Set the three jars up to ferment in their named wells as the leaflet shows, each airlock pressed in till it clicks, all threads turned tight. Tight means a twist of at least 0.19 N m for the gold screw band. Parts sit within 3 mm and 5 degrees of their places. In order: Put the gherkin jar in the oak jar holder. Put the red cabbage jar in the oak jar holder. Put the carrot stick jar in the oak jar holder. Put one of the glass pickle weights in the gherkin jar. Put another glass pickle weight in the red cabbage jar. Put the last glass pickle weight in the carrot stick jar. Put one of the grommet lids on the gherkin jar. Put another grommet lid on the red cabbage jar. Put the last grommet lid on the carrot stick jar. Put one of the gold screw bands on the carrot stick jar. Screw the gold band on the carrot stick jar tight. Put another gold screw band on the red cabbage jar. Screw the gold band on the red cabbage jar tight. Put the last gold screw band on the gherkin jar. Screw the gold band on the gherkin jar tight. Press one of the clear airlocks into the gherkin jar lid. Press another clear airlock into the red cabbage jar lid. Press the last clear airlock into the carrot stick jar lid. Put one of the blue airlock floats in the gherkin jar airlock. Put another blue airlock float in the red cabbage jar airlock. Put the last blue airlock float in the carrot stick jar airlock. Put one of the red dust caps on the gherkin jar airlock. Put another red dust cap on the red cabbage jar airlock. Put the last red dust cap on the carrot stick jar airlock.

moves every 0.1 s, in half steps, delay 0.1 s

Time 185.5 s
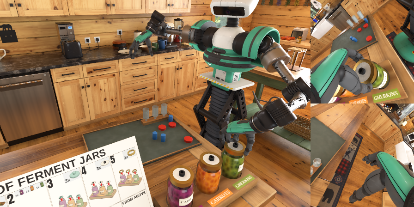C527 R484569532500600500412500453096t515488623i521606624m504606625r487607622l472604602e507547622 L576617393500600500564500423066t516493624i524412625m507412625r490458556l478459551e641581428

L493506490t499478498i498512500m500512499l500499500
L490504490t499490500i499505500m500505500
Lt500501500i500499500m500499500l500501500
L493504490501494502500l500501500
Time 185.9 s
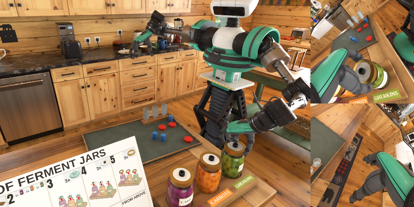C527 R484569532500600500412500453096t515488623i521606624m504606625r487607622l472604602e507547622 L575617393500600500564500423067t516494624i524412625m507411626r490458556l478458551e641581428

L494504492501460502500t500501500i500498500m500498500
L492504493500424500500t499501500i500498500m500498500e612494527
L493502498502404499500t500503500i500497500m500496500e618510542
L493500498503396500500t500505500r500501502l500500503
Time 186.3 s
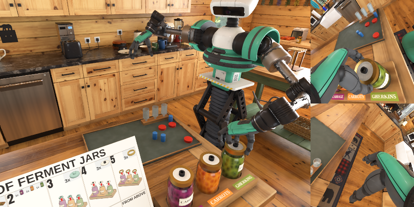C527 R484569532500600500412500453096t515488623i521606624m504606625r487607622l472604602e507547622 L575617393500600500582500443072t516496624i525409625m507409625r490458556l478459551e648581430

L496502498500392500500i499499500m500499500r500502506l501501503
L494502499500392500500t500501500r500500505l501501506
L493504498500392500500t500499500r500500503e556534556
L493504498502392499500r500500502l501501504
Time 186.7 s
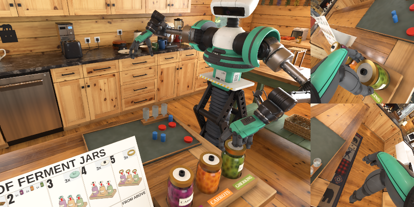C527 R484568532500600500412500453096t515488623i521606624m504606625r487607622l472604602e507547622 L575616394500600500599500514079t515501624i524407625m507407625r490459561l478460555e664583438

L490504497502392499500r500500502l500500502
L490506500500394500500r500500502
L489504498499392498500r500500502l500500501e476532505
L489504498500394497500e460524492
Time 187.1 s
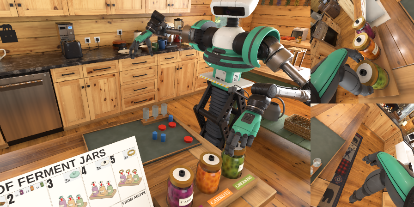C527 R484569532500600500412500453096t515488623i521606624m504606625r487607622l472604602e507547622 L575616394499600500554501584078t516500624i524407625m507407625r490459564l478461559e663588440

L489502498500426500500t499499500r500501501e475510493
L490504497500466500500r500501501e501500502
L493506498
hold
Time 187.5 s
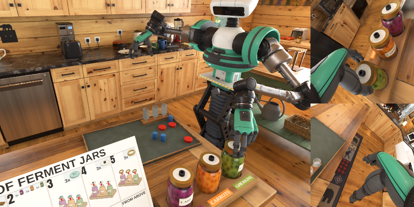C527 R484569532500600500412500453096t515488623i521606624m504606625r487607622l472604602e507547622 L575616394499600499514501599078t515500624i524407625m507407625r490460565l478461560e657589437

hold
hold
L493504498
L495506496
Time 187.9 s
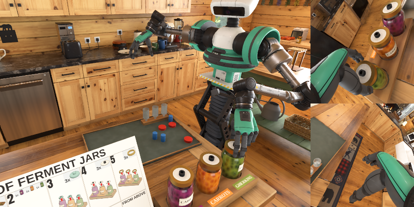C527 R484569532500600500412500453096t515488623i521606624m504606625r487607622l472604602e507547622 L575616394499600500514501599077t515500624i524407625m507407625r490460566l478461560e656589437

hold
hold
hold
L496502501t500499500i500505500m499504500
L497502502m499505500
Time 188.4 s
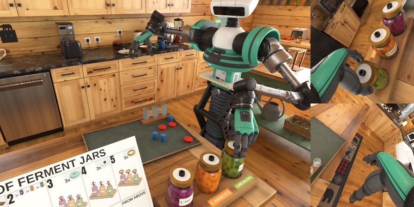C527 R484569532500600500412500453096t515488623i521606624m504606625r487607622l472604602e507547622 L575616393499600500514501599077t515500624i524407625m507407625r490460566l478461560e657589437

Li500505500m500505500
Li500505500m500505500
Li500501500m500505500
R496502498 Lt500489500i500504500l501500499
L493510500t501476499i499511500m500509498r500500497l501500498
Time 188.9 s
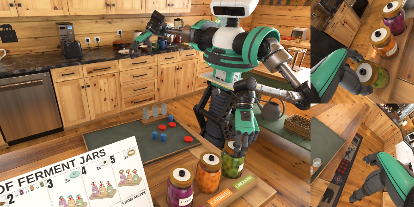C527 R484569532500600500412500453096t515488623i521606624m504606625r487607622l472604602e507547622 L576616394499600499514501599071t515499624i524413625m506413626r490460566l478461560e657589437

L493514500502508499500t502463496i499518499m500516497l501500497
L492514499502542499500t503460494i498520498m500519496r500500497
L490514497502582499500t503459492i498523497m500522495r500500497l500500497
L493514498500604500500r500500497
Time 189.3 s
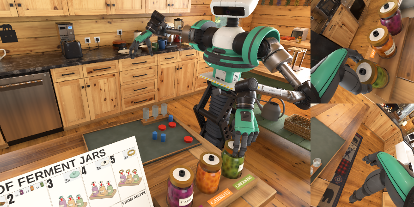C527 R484569532500600500412500453096t515488623i521606624m504606625r487607622l472604602e507547622 L576617394500600500532500595065t514494624i524413625m506414625r490460562l479461556e663586439

L495514496501610502500r500500497l500499498
L494514495501610502500r500499497l501499498
L491514494501610502500
L488514494500608503500r500499498l500499498e498496497
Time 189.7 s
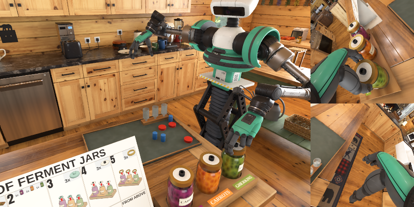C527 R484569532500600500412500453096t515488623i521606624m504606625r487607622l472604602e507547622 L576617394500600500584500554065t516494624i524413625m506414625r490460559l479460554e668582439

L488514491501608504500e481500487
L490514490502602503500e467500482
L492514489501594502500t497460492m500520496r499499499l500499499
L495514489501590502500
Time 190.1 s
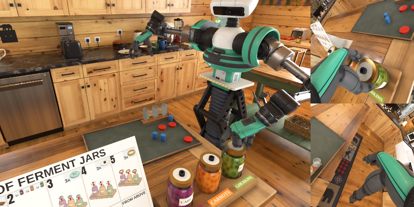C527 R484569532500600500412500453096t515488623i521606624m504606625r487607622l472604602e507547622 L576617393500600499599500484065t521493624i523413625m506414625r490459557l479459552e661578433

L495514489501588502500t493461492
L495514489501584502500t493461492r500499499
L497514490501556502500
Lt493461492i500524498r500499499
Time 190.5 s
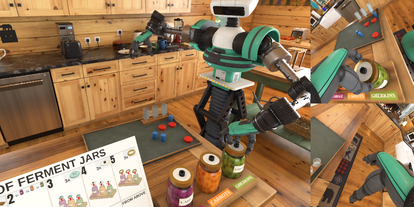C527 R484569532500600500412500453096t515488623i521606624m504606625r487607622l472604602e507547622 L576617393499600500568500427065t519493624i523413625m505415625r490458556l478458551e642580428

L497512490
hold
Lt496470496i499518499m501515497
L497510490t498490500i500506500m500505500
